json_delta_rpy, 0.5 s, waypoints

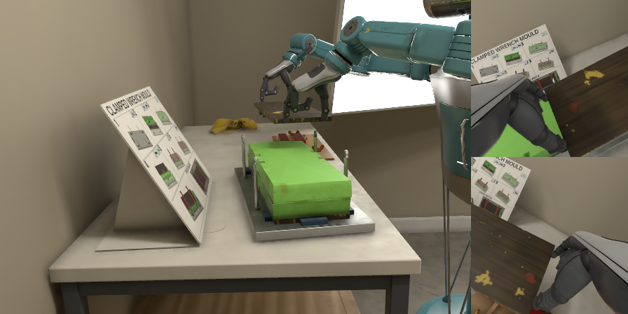R 640 -232 981, -3 33 -94, 99 11 0, 54, tips 7 1 124, 11 95 124, 6 44 73. L 585 143 981, 6 -32 -94, -98 -18 0, 53, tips 7 -1 124, 11 -95 125, 6 -44 73. Base. Camera 686 1175 1136, 7 -97 -24, -100 -6 -5

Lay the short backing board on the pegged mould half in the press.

{"right": {"position": {"x": -0.3, "y": 8.3, "z": 0.5}, "rotation": {"roll": 0.6, "pitch": 0.1, "yaw": 0.8}, "grip": 0.54, "thumb": {"thumb_x": 8.2, "thumb_y": -0.6, "thumb_z": 1.1}, "index": {"index_x": 4.0, "index_y": -2.2, "index_z": 1.0}, "middle": {"middle_x": 0.0, "middle_y": 0.0, "middle_z": 0.1}}, "left": {"position": {"x": 0.6, "y": -7.1, "z": 1.1}, "rotation": {"roll": -0.5, "pitch": -0.2, "yaw": -1.0}, "thumb": {"thumb_x": 8.8, "thumb_y": -0.4, "thumb_z": 0.7}, "index": {"index_x": 4.2, "index_y": 1.8, "index_z": 0.9}, "middle": {"middle_x": 0.0, "middle_y": 0.0, "middle_z": 0.4}}, "base": {"forward": -15.4, "left": 1.0, "turn_left": 0.0}}
